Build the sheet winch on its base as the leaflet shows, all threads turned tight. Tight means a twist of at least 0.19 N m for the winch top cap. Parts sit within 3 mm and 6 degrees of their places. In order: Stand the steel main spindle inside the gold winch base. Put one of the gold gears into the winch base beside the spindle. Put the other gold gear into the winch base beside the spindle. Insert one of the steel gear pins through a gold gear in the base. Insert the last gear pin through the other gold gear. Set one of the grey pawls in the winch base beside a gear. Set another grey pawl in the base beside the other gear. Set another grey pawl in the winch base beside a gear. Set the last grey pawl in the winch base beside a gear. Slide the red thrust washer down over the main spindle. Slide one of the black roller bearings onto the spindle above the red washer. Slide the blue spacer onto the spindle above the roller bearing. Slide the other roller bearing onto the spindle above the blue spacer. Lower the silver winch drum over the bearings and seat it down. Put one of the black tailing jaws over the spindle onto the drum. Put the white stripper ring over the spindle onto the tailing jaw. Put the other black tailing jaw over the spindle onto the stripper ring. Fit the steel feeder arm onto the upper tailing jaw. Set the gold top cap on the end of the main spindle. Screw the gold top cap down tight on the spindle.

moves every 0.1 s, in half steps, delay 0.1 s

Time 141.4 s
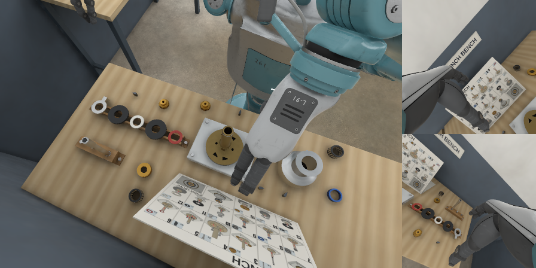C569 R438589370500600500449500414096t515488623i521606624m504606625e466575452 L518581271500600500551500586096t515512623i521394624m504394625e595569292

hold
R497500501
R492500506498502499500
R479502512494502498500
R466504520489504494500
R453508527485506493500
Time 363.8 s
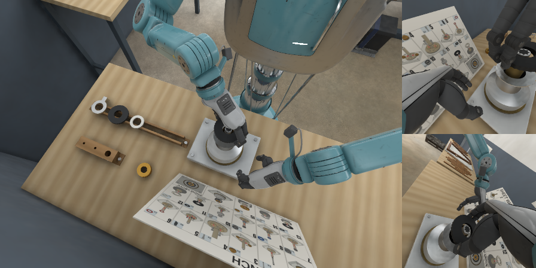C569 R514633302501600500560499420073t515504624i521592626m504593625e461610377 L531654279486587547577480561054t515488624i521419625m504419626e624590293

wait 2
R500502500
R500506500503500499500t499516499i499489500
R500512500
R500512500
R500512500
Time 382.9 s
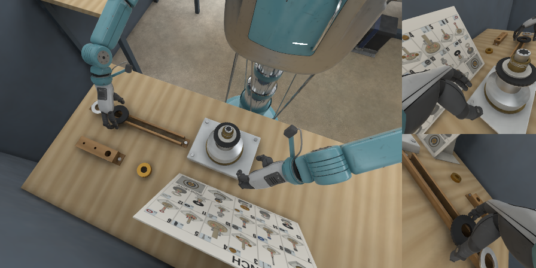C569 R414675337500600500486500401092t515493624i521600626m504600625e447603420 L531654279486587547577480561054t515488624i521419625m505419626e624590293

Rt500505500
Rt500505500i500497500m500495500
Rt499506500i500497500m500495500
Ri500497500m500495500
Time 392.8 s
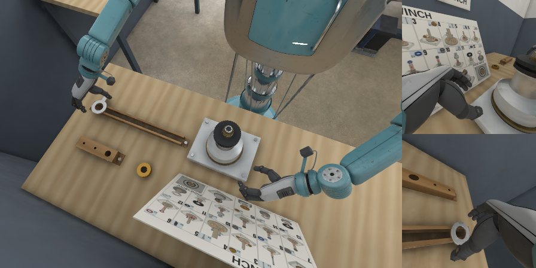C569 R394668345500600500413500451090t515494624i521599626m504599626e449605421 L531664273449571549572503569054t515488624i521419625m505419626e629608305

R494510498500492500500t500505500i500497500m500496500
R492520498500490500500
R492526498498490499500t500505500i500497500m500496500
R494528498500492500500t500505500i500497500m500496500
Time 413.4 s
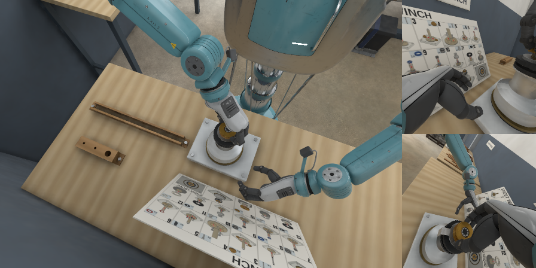C569 R515632301497600502560503420043t516513624i522571626m504571625e450554361 L531664273449571550572503569054t515488624i521419625m505419626e629608305

hold
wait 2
R498500499500524500500t501527494m501491497
R498500499500554500500
R497500497500584500500
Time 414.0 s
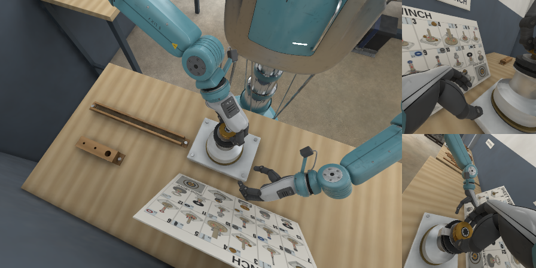C569 R515632301497600502555504417043t516513624i522571626m504571625e450555361 L532664273449571549572503569054t515488624i521419625m505419626e629608305

R497500497500602500500t501526495i498483495e524536472
R497500497500612500500
R497500497500616500500e558530445
R496500499499618502500
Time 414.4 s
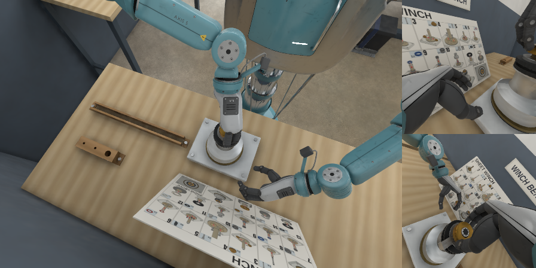C569 R514632300499600504490504401043t516513624i521571625m504571625e454562356 L531663273449571549572503569054t515488624i521419625m505419626e629608305

R496500501499616502500e575528444
R497500501499600502500i499485496m501492497
R497500501500576500500
R500500500500544500500
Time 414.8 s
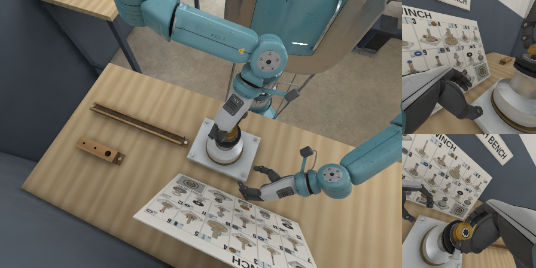C569 R513632300501600503426503432043t514513624i521571625m504571625e468569345 L531664273449571550572503569054t515488624i521419625m505419626e629608305

hold
hold
Rt504521497i499487497m500493498
R501500498502496501500t502508499i500495499m500497499
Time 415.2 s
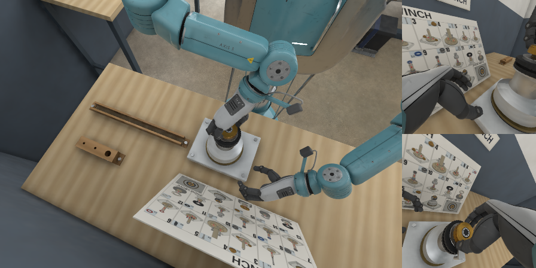C569 R513632300502600502411503455044t513513624i521571625m504572625e471571344 L531664273449571549572503569054t515488624i521419625m505419626e629608305

R501500498502494501500t500499500i500501500m500501500
R501500498501490498500t500499500i500501500
R503500499501472498500t500499500i500502500m500502500
R502500501500446500500t500499500i500502500m500502500e467476517
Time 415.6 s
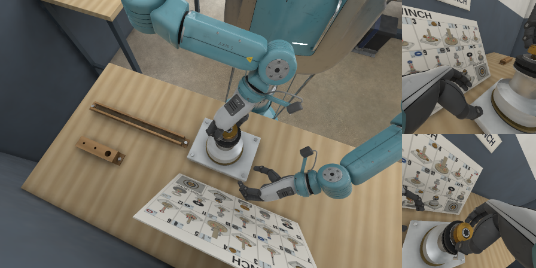C569 R513632300502600503413503451047t513510624i521573626m504573625e471571344 L531664273449571549572503569054t515488624i521419625m505419626e629608305

R502500501500418500500t500496500i500506500m500506500
R502502501500398500500t501496500i500508500m500509500e435468544
R502502501500388500500t501498500i500507500m500507500
R501500503500386500500t501502500e435470559
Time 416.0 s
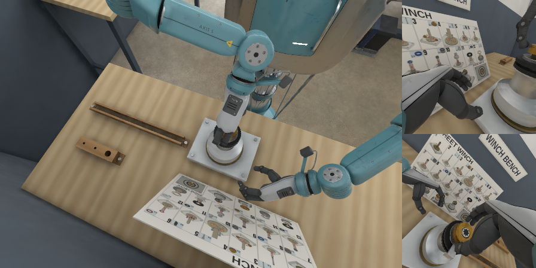C569 R514633300499600503459503409058t514507624i521580626m504581625e461565350 L531664273449571549572503569054t515488624i521419625m505419626e629608305

R503500503501386498500t501504500
R503500503501390498500e458462545
R501500503499408497500e485454520
R500498500499430497500
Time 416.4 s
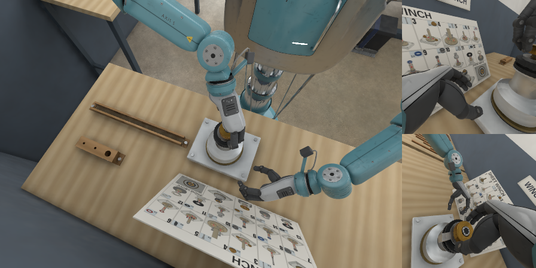C569 R514633301497600502537503407057t515510624i521582626m504582625e450559360 L531664273449571550572503569054t515488624i521419625m505419626e629608305

R500498500501442498500t500501500
R500500500501446498500
R499500497501448498500e504500495
R498500499500448500500
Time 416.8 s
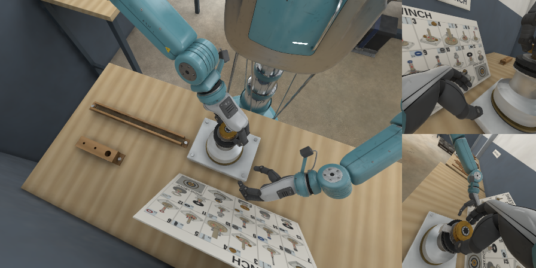C569 R514633301498600501572502431056t515511624i521582626m504582625e451550360 L532664273449571550572503569054t515488624i521419625m505419626e629608305

R499500502500446500500
R501500503500446500500
R501500503501434498500
R499500502501414498500
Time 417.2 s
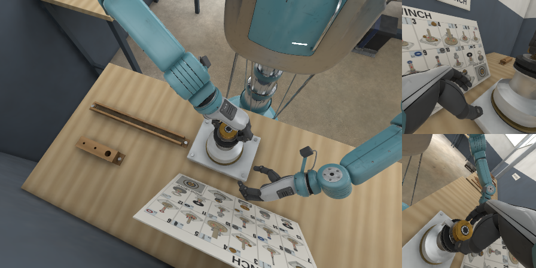C569 R514633301498600500593502464056t515511624i521582626m504582625e450558360 L531663273449571549572503569054t515488624i521419625m505419626e629608305

R499500502501398498500e549540453
R499500502500390500500
R499500502500386500500
R499502504500384500500e591508435
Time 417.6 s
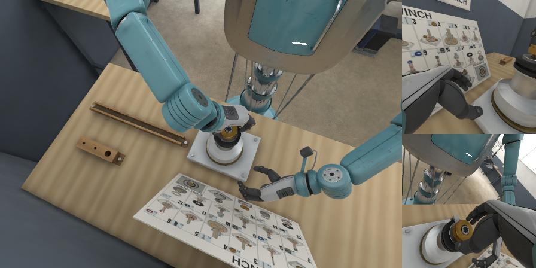C569 R514632301499600499593501535056t515511624i521582626m504582625e459567352 L531664273449571549572503569054t515488624i521419625m505419626e629608305

R497502501500386500500
R496500499499386502500
R498500499501394504500e588490461
R498500499501414504500
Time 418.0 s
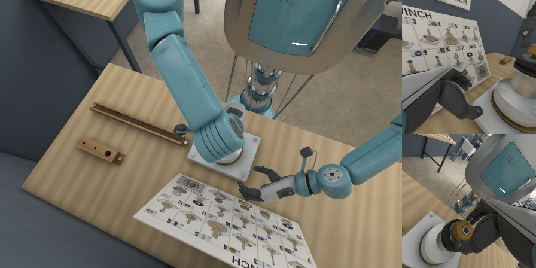C569 R514633302502600500538499593056t515511624i521582626m504582625e478569340 L531664273449571549572503569054t515488624i521419625m505419626e629608305

R496500499499442504500
R496500499499472502500
hold
hold
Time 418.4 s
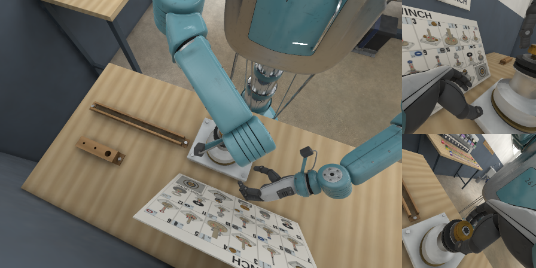C569 R514632302500600501503499600056t515511624i521582626m504582625e487567337 L531664273449571550572503569054t515488624i521419625m505419626e629608305

hold
Rt500505500i500495500m500495500
hold
R500500500500502500500t500505500i500495500m500495500
R500500500500504500500t500504500i500494500m500495500
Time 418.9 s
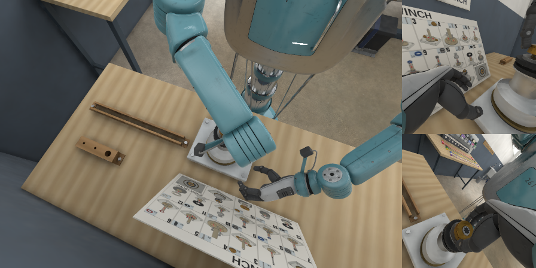C569 R513632302500600500504500600049t515514624i521578626m504578625e487567337 L531664273449571550572503569054t515488624i521419625m505419626e629608305

R500502500500504500500t500499500i500499500m500495500
R500502500500508500500t500503500i500497500m500499500
R500500500500528500500t501513498i500492498m500497498
R501500498498552499500t502523496i499486497m500494498
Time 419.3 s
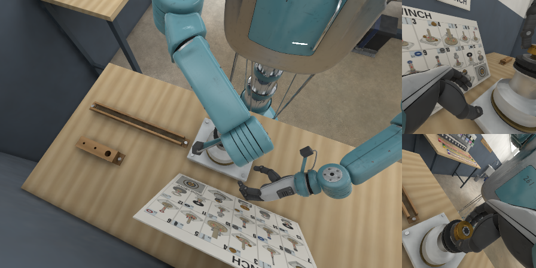C569 R514632302500600501509500600047t515514624i521577626m504577626e487568337 L531664273449571549572503569054t515488624i521419625m505419626e629608305

R502502501498580499500t502525495i499485497m500492498e443502521
R502502501500602500500t502524495i499483497m500491498
R503502499500612500500m500491498e409502546
R503502497500614500500
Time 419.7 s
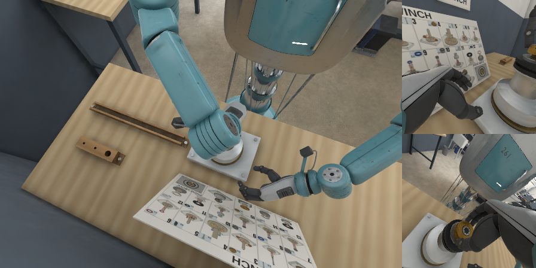C569 R514632302499600500565501576044t515517624i521576625m504576625e476568341 L531664273449571549572503569054t515488624i521419625m505419626e629608305

R503502497501614498500e411492561
R503502497499614497500
R502502494498614499500
R502502494498608499500e451450547
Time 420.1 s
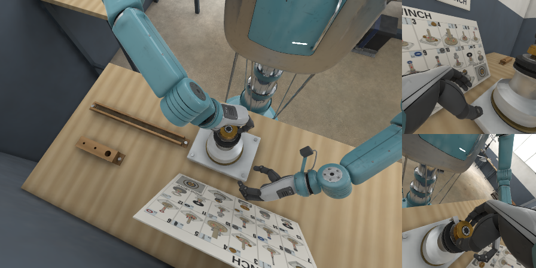C569 R514632302499600501600501504044t516517624i521575625m504575625e457567354 L531663273449571549572503569054t515488624i521419625m505419626e629608305

R502502494498586499500
R502502494498562499500
R500502494498548499500e501446503
R499502496498544499500
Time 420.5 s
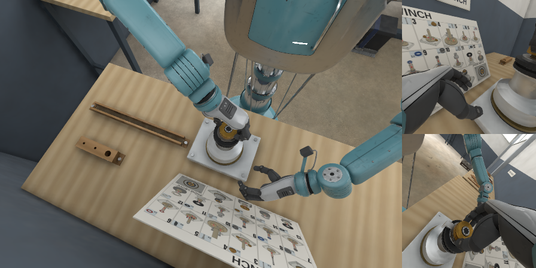C569 R514632302499600501586501448043t516516624i521574625m504574625e450556361 L531664273449571549572503569054t515488624i521419625m505419626e629608305

R499502496500544500500e515446492
R499504496500546500500e500488500
R499504496499548502500
R499504496497550501500
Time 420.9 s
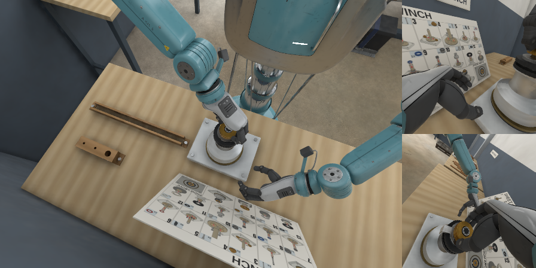C569 R515632302500600501568501426043t516516624i521574625m504574625e452548360 L532664273449571549572503569054t515488624i521419625m505419626e629608305

R499504496497550501500e490538505
R497504495499564502500
R498504493499588502500
R496504494499608502500e537540457
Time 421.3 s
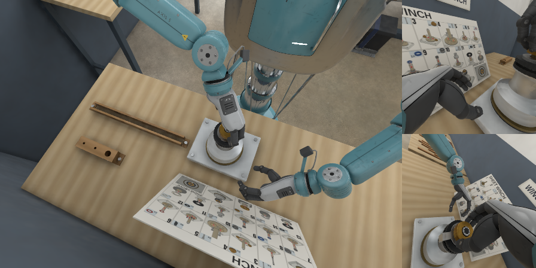C569 R514632301500600501527501404043t515516624i521574625m504574625e450555361 L531664273449571549572503569054t515488624i521419625m505419626e629608305

R496502494499614502500
R496502494499614504500
R495502496499614504500e576538441
R495502496499604504500
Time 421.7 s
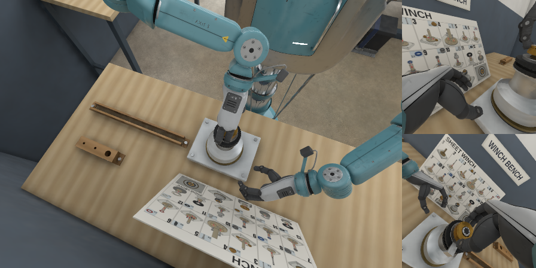C569 R514633301501600501448501414043t514516624i521573625m504574625e459563351 L532663273449571549572503569054t515488624i521419625m505419626e629608305

R497502497499584504500
R496502499501556503500i499487497m501494499e541518478
R496502499501526503500
hold
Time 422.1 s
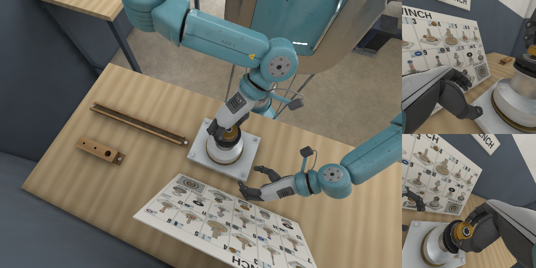C569 R514632301501600500412501452043t513516624i521573625m504574625e471569344 L532664273449571549572503569054t515488624i521419625m505419626e629608305

Rt504526494
hold
Rt502513498i500493499m500497499
R497502497499496502500t500499500i500499500m500499500
Ri500501500m500501500
R498502499500494500500t500499500i500502500m500502500
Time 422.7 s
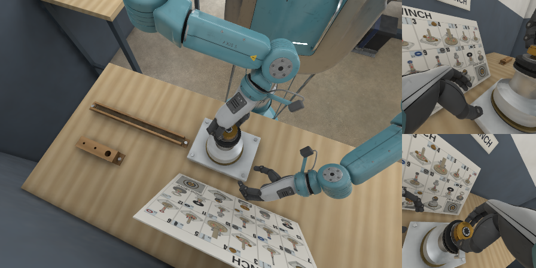C569 R514633301500600500412500452045t513514624i521574626m504575625e472569343 L532664273449571549572503569054t515488624i521419625m505419626e629608305

R500502500502482501500t501500500i500503500m500503500
R500502500500460500500t500499500i500503500m500503500
R498502499500434500500t501496500i500506500m500506500
R500500500500408500500e439466539
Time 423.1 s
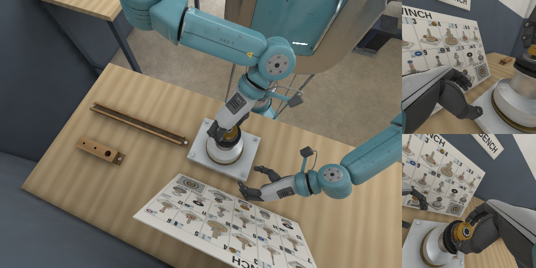C569 R514633301500600500420500440050t514512624i521577626m504577625e469568345 L532664273449570550572503569054t515488624i521419625m505419626e629608305

R501498498500392500500t501498500i500504500
R502498501500386500500t501500500e430464559
R501500503500386500500t501502500
R503500503500386500500e457460547
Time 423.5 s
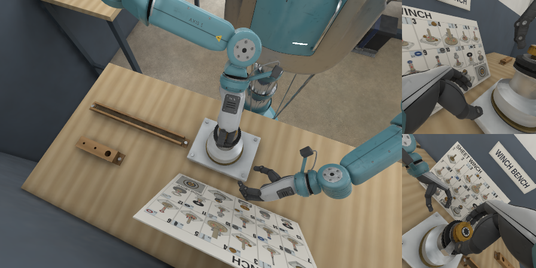C569 R514633300500600501470501404058t514509624i521582626m504582625e455561355 L531664273449571550572503569054t515488624i521419625m505419626e629608305

R502500501501402498500
R501498498499430497500
R501498498499452497500e508458496
R500500500500462500500
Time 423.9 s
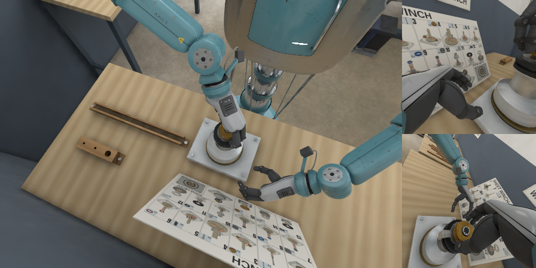C569 R514633301500600500547500412056t515511624i521582626m504582625e450554361 L531664273449571549572503569054t515488624i521419625m505419626e629608305

R500500500500462500500e526442483
R500500500500462500500e524458485
R499498497500462500500e503500497
R500500500500458500500e480554510
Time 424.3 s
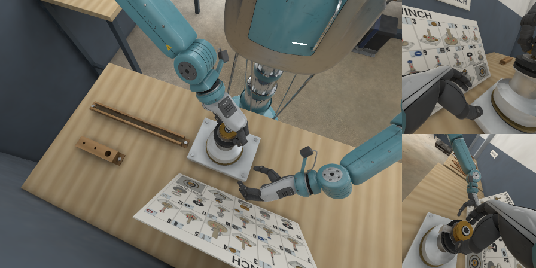C569 R514633301500600500570500429056t515511624i521582626m504582625e454544358 L531664273449571550572503569054t515488624i521419625m505419626e629608305

R499500502500454500500e472582516
R499500502500452500500e482582511
R501500503500452500500e495572503
R499500502500436500500
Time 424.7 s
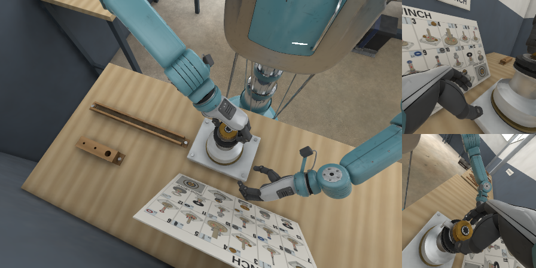C569 R514633301500600500587500450056t515511624i521582626m504582625e450557361 L531664273449571549572503569054t515488624i521419625m505419626e629608305

R499502502500412500500
R499502502500394500500
R499500502500388500500e574520434
R499500502500386500500
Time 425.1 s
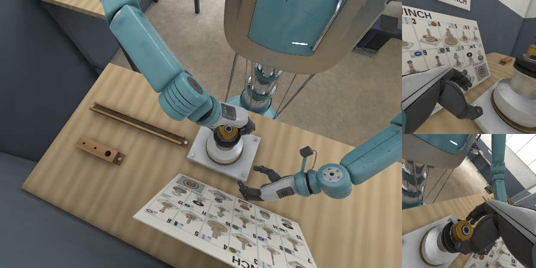C569 R514633302500600500599500511056t515511624i521582626m504582625e456569355 L531664273449571549572503569054t515488624i521419625m505419626e629608305

R500500500499386502500
R497500501499386502500e599490440
R496500501499386504500
R496498499499398504500
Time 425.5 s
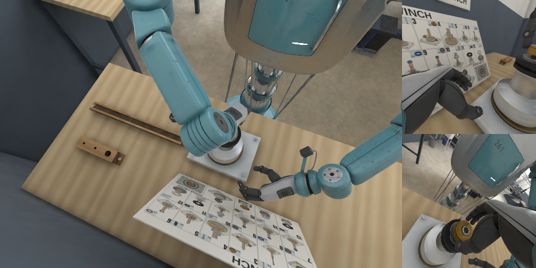C569 R514633302502600500560499580056t515511624i521582626m504582625e475570342 L531664273449571549572503569054t515488624i521419625m505419626e629608305

R496500499499418504500e555488478
R496500499499448504500
R496500499499476502500
hold
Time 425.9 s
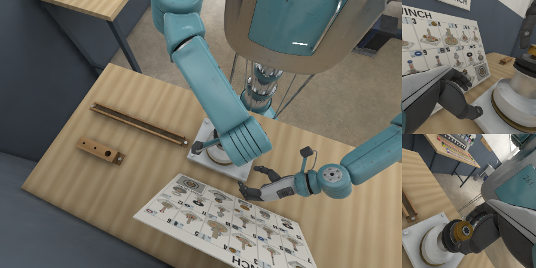C569 R514633302501600500508500600056t515511624i521582626m504582625e487567337 L532664273449570550572503569054t515488624i521419625m505419626e629608305

hold
Rt500501500i500499500
R500500500499502502500t500505500i500495500m500495500
hold
R500500500500502500500t500505500i500495500m500495500
